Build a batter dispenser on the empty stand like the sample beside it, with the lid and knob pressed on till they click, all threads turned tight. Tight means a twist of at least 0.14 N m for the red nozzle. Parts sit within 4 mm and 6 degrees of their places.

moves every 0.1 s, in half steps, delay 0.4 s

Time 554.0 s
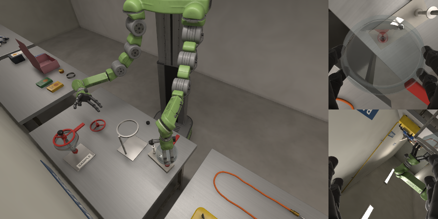C547 R375697439552500414565565539126t519426647i518574647m482574647r482426647e410688530 L496727373499600501485498599106t520561647i518440647m482440647r482561647e520669446

L502508502500548500500
L502510504500596500500
L502510504500620500500
L502510504500622500500
L502510504500622500500
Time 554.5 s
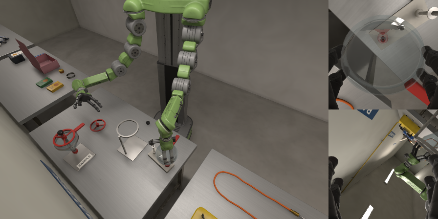C547 R375697439552500414565565539126t519426647i518574647m482574647r482426647e410688530 L496727373499600501485499599106t520561647i518440647m482440647r482561647e520668445

L502510504500622500500
L502510504500620500500
L503510506500620500500
L503510506500622500500
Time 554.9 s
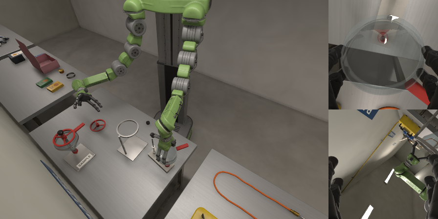C547 R375697439552500414565565539126t519426647i518574647m482574647r482426647e410688530 L496727372500600501556499583106t520561647i518440647m482440647r482561647e519667445

L503510506500620500500
L503510506500620500500
L503510506500622500500
L503510506500622500500
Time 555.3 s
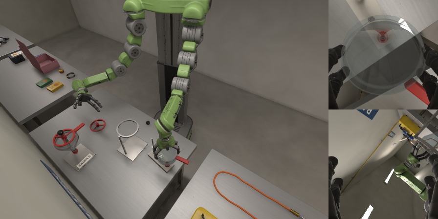C547 R375697439552500414565565539126t519426647i518574647m482574647r482426647e410688530 L496727372501600500599499512106t520561647i518440647m482440647r482561647e519667445

L503510506500622500500e503508506
L504510503500620500500e502508504
L504510503500622500500e502504504
L504510503500622500500e502502502
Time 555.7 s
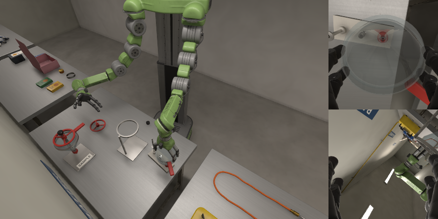C547 R375697439552500414565565539126t519426647i518574647m482574647r482426647e410688530 L496727373501600499574499433106t520561647i518440647m482440647r482561647e519668446

L504512503500620500500
L504510503500620500500
L502510504500622500500
L502512504500622500500
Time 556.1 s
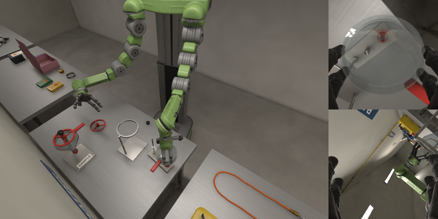C547 R375697439552500414565565539126t519426647i518574647m482574647r482426647e410688530 L496727373500600499498499400106t520561647i518440647m482440647r482561647e520668447

L504508503500614500500
L505496505500574502500
L505484505500522502500
L502482504500458500500
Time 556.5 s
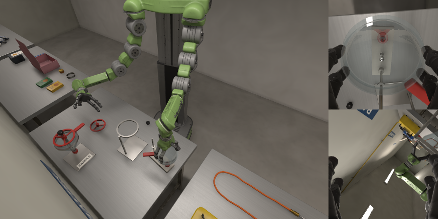C547 R375697439552500414565565539126t519426647i518574647m482574647r482426647e410688530 L496727373499600499423499436106t520561647i518440647m482440647r482561647e520667447

L500486502500410500500
L500494504500386500500
L500496504500382500500
L500498504500380500500
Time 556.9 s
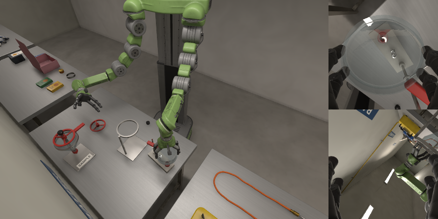C547 R375697438552500414565565539126t519426647i518574647m482574647r482426647e410688530 L496727373499600500401499483106t520561647i518440647m482440647r482561647e520667447

L502498502500380500500
L502498502500382500500
L502496502500382500500
L500498502500380500500
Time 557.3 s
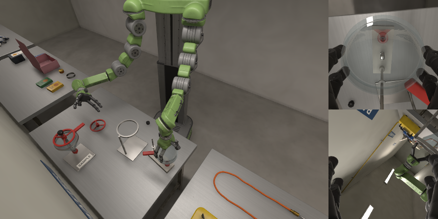C547 R375697439552500414565565539126t519426647i518574647m482574647r482426647e410688530 L496725373499600499438499422106t520561647i518440647m482440647r482561647e520668447

L500498502500380500500
L500498502500380500500
L502496502500382500500
L502498502500382500500
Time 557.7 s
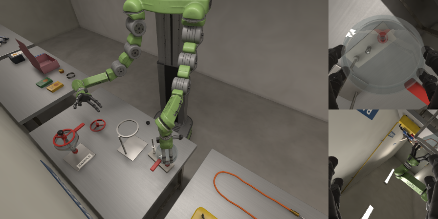C547 R375697439552500414565565539126t519426647i518574647m482574647r482426647e410688530 L496725373500600499519499402106t520561647i518440647m482440647r482561647e520669447

L502498502500382500500
L502496502500382500500
L504498502500380500500
L504498502500380500500
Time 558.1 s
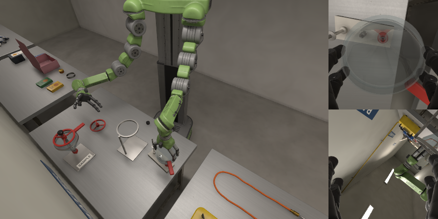C547 R375697439552500414565565539126t519426647i518574647m482574647r482426647e410688530 L496725373501600500587499450106t520561647i518440647m482440647r482561647e519668446

L502496502500380500500
L502498504500382500500
L502498504498382500500
L502496502498380500500
